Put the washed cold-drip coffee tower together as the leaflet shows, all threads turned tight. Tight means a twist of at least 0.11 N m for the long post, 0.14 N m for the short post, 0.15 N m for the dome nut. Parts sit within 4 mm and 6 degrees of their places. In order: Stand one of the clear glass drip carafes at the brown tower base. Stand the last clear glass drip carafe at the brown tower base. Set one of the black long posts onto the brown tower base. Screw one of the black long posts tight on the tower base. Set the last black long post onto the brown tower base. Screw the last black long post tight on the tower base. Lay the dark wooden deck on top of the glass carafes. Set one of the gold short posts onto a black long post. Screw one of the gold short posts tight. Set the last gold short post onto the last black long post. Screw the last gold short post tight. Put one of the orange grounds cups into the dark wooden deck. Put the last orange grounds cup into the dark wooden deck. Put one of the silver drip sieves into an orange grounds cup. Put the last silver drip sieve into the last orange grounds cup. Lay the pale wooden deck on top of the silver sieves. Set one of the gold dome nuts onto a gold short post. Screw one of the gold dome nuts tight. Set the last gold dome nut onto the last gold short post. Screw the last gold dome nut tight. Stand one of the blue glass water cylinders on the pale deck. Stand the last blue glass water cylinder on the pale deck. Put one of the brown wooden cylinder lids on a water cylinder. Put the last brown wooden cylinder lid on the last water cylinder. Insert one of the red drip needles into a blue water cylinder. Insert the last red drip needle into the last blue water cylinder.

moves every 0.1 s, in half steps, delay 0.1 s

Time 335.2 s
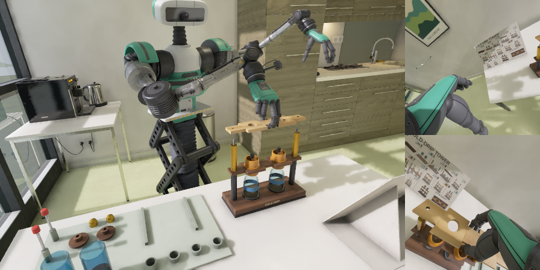C523 R550565428500600500531500405034t514523624i523572625m506572625r490543556l478542551e464541427 L629526526500600500438500578096t515512623i521394624m504394625r487393622l472396602e572516606

R501518503
R500508500
hold
hold
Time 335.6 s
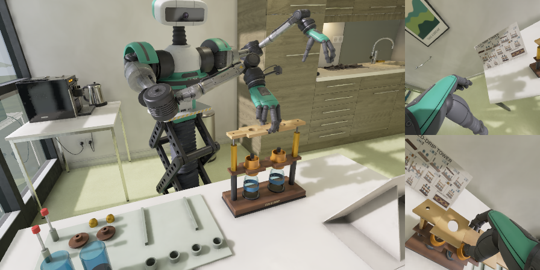C523 R551568429500600500532500405034t514523624i523572625m506572625r490543556l478542551e464543428 L629526526500600500438500578096t515512623i521394624m504394625r487393622l472396602e572516606

hold
R499504502498500499500
R501508503496502500500
R501510503
R499510502
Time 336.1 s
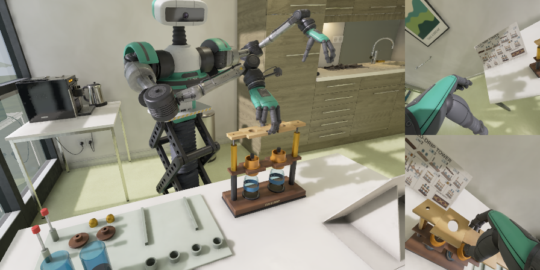C523 R551570429500600498531499405034t514523624i523572625m506572625r490543556l478542551e464543428 L629526526500600500438500578096t515512623i521394624m504394625r487393622l472396602e572516606

R500510500
R500510500
R499510502
R499510502
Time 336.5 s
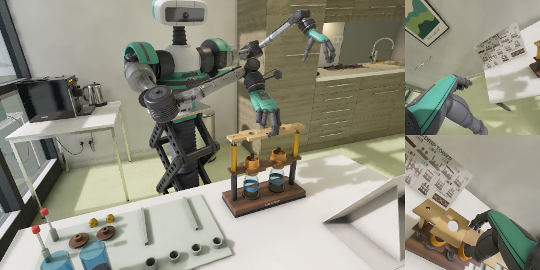C523 R551572429500600498531498405034t514523624i523572625m506572625r490543556l478542551e464544429 L629526526500600500438500578096t515512623i521394624m504394625r487393622l472396602e572516606

R500510500
R498510499
R498510499
R500510500
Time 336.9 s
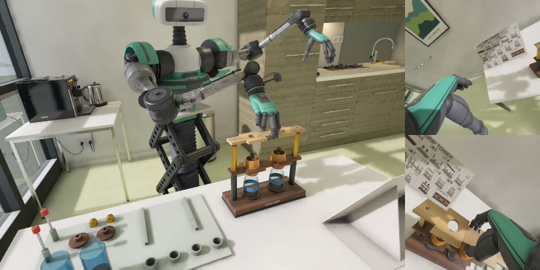C523 R551575429500600498531499405034t514523624i523572625m506572625r490543556l478542551e463546429 L629526526500600500438500578096t515512623i521394624m504394625r487393622l472396602e572516606

R500510500
R500508500
R500504500
hold
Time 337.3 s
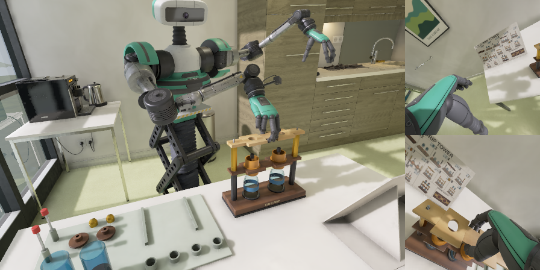C523 R551577429500600498531498405034t514523624i523572625m506572625r490543556l478542551e463547429 L629526526500600500438500578096t515512623i521394624m504394625r487393622l472396602e572516606

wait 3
R500502500t503524493m499487495
hold
hold
Rt502516496i500491498m500492497
Rt500504500i500498500m500498500
Rt500499500i500501500m500501500
Rt500499500i500502500m500502500
Rt500499500i500502500m500502500
Rt500498500i500503500m500502500
Rt500493500i500506500m500506500r500499502l500499501
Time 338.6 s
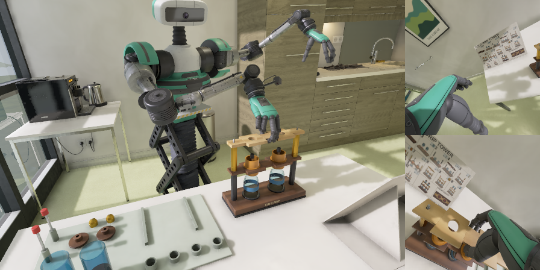C523 R551577429500600498531499405039t514520624i523574625m505574625r490543556l478542551e463547429 L629526526500600500438500578096t515512623i521394624m504394625r487393622l472396602e572516606

Rt501494500r501496503l501497503
Rm501504500r500499505l501498505
Rt501499500r500499504
Rr500501505l500500502
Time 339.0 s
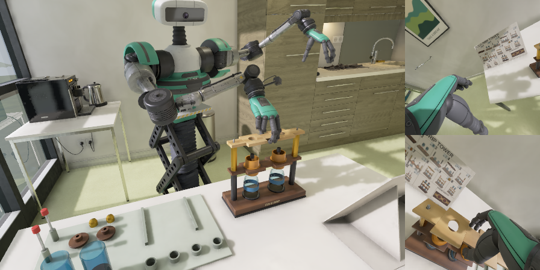C523 R551577429500600498531499405051t515514624i523579625m506580625r490540559l479539554e463547429 L629526526500600500438500578096t515512623i521394624m504394625r487393622l472396602e572516606

Rl500501503
R498494499r500500503
R498478499r500500502
R500458500l500500501
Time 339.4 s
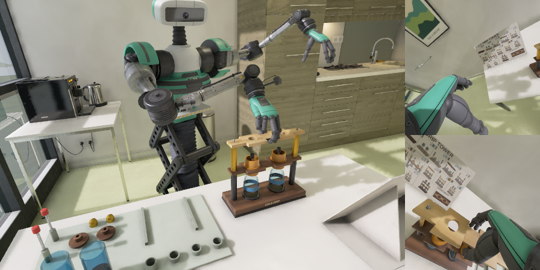C523 R551577429500600498531499405051t515514624i523579625m506580625r490541564l478540557e463547429 L629526526500600500438500578096t515512623i521394624m504394625r487393622l472396602e572516606

R497442501r500499501e508470493
R490432498r500499501l500499501
R468430488e483466479
R444444479500502500500e454456466
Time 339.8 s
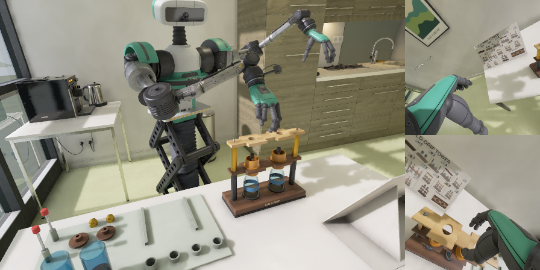C523 R550565429500600498531498405051t515514624i523580625m506580625r490540566l478540559e464541428 L629526526500600500438500578096t515512623i521394624m504394625r487393622l472396602e572516606

R421482470500504500500l501500501e423454456
R408516466502506501500e405466458
R403538466502506501500e399494471
R408540466502506501500e399512485
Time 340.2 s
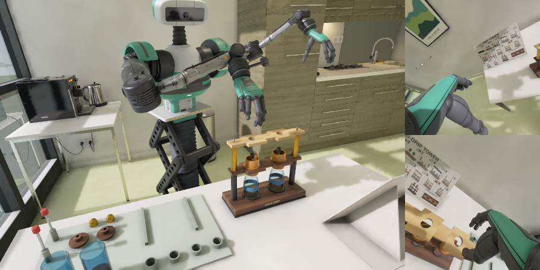C523 R534560423500600498528498404051t515514624i523580625m506580625r490540566l479539560e449533419 L629526526500600500438500578096t515512623i521394624m504394625r487393622l472396602e572516606

R409542467502506501500e401514494
R409544469502506501500e401510501
R408544471499508502500e398508506
R408544471499508502500e399500513
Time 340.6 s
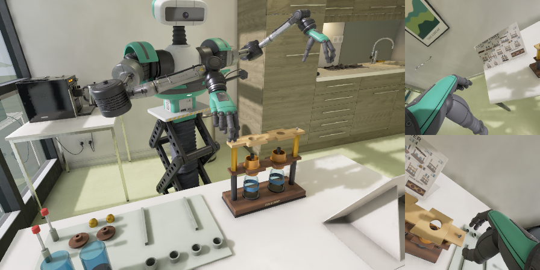C523 R514570416501600499524499403051t515514624i523580625m506580625r490540566l479539560e426535418 L629526526500600500438500578096t515512623i521394624m504394625r487393622l472396602e572516606

R408542471502506501500
R407542473502506501500
R406542474500506500500
R407542477500506500500
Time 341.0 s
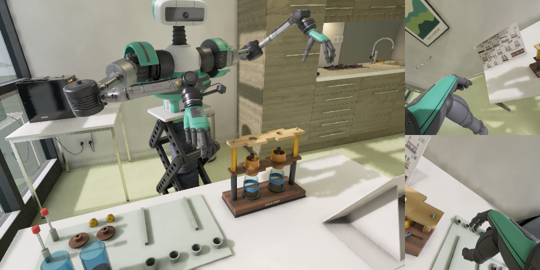C523 R494579410500600499519499402051t515514624i523580625m506580625r490540566l479539560e404534423 L629526526500600500438500578096t515512623i521394624m504394625r487393622l472396602e572516606

R406542479500506500500
R405542481502506501500
R405542483502506501500
R404542484500508500500
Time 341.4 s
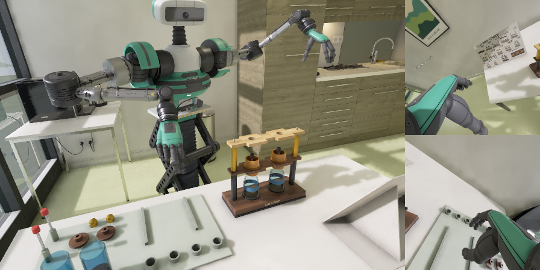C523 R473589405500600500515500401051t515514624i523580625m506580625r490540566l479539560e384528433 L629526526500600500438500578096t515512623i521394624m504394625r487393622l472396602e572516606

R403542486500508500500
R404542489500506500500
R403542491500506500500
R403540491499506502500
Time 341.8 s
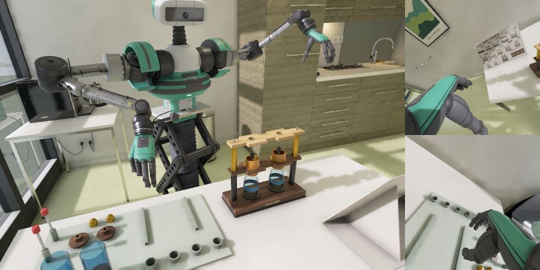C523 R452598403500600500510500400051t515514624i523580625m506580625r490540566l479539560e372517445 L629526526500600500438500578096t515512623i521394624m504394625r487393622l472396602e572516606

R404540493500506500500
R404542493500506500500
R402542492500508500500
R403540495500508500500e488482530
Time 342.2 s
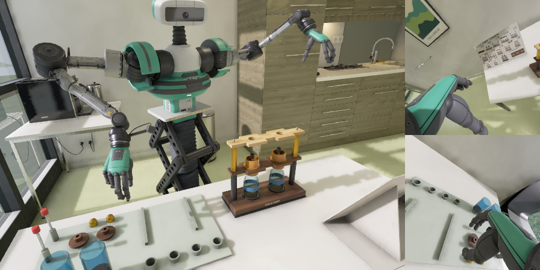C523 R431608401500600500505500400051t515514624i523580625m506580625r490540566l479539560e367507454 L629526526500600500438500578096t515512623i521394624m504394625r487393622l472396602e572516606

R406538494500506500500e490490526
R413538493500506500500
R425540496
R438538496499504502500
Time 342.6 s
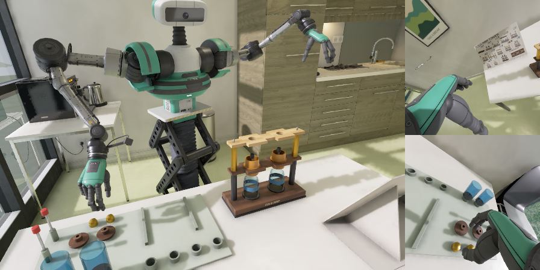C523 R410617400500600500501500400051t515514624i523580625m506580625r490540566l479539560e365505460 L629526526500600500438500578096t515512623i521394624m504394625r487393622l472396602e572516606

R453536496
R468534498
R485528500
R494520499
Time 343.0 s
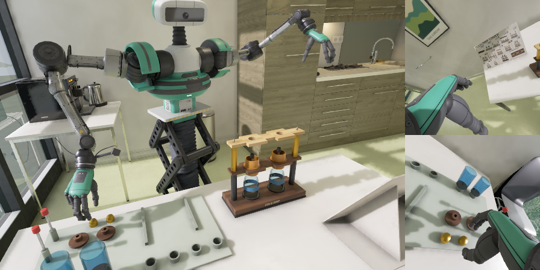C523 R399625400500600500499500400051t515514624i523580625m506580625r490540566l479539560e365507459 L629526526500600500438500578096t515512623i521394624m504394625r487393622l472396602e572516606

R498510499
hold
hold
R500504500500496500500t500501500i500499500m500499500
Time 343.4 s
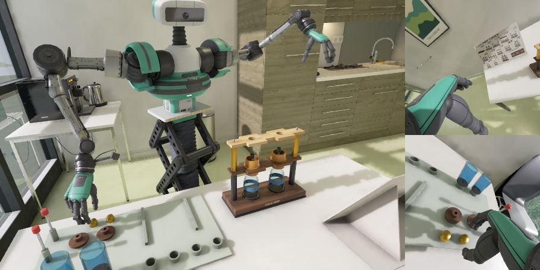C523 R398628399500600500499500400051t515514624i523580625m506580625r490540566l479539560e365509458 L629526526500600500438500578096t515512623i521394624m504394625r487393622l472396602e572516606

R500512500500494500500t500505500i500495500m500495500
R499520497500494500500
R499524497t500505500i500495500m500495500
R501524498500498500500t500501500i500499500m500499500
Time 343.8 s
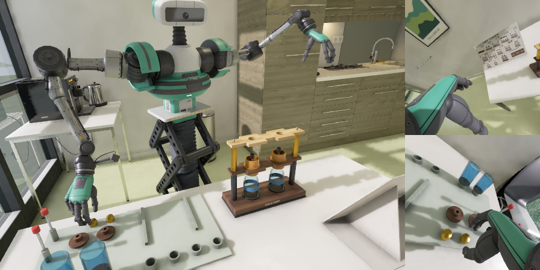C523 R398630399500600500502500400044t515517624i523576626m506576625r490540566l479539560e365511457 L629526526500600500438500578096t515512623i521394624m504394625r487393622l472396602e572516606

R500524500t500506499i500496499m500497499r500500499l500500499
R499520502t500501500i500498500m500498500r499500500l500499500
R500512500t500506500i500497500m500497500r500501500l500500499
R500506500t501514497i499493499m500493499r500501498l500500498
